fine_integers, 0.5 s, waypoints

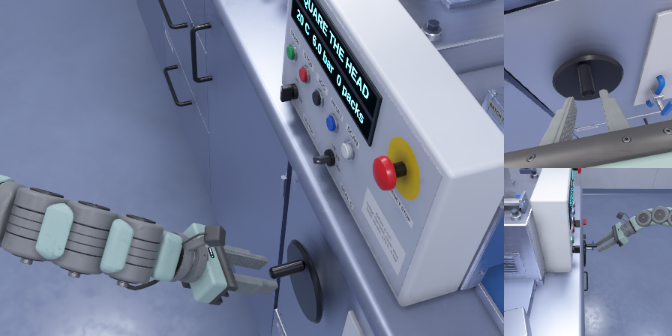R 539 374 793, 19 74 -64, 97 -26 -1, 37. Base. Camera 998 22 1724, -53 38 -76, 55 83 3
53898,37356,79270,-19483,-14947,-9016,3660,0,0,0

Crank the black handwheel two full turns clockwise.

54914,40971,79082,-19488,-14953,-9049,3660,-2,-1,0
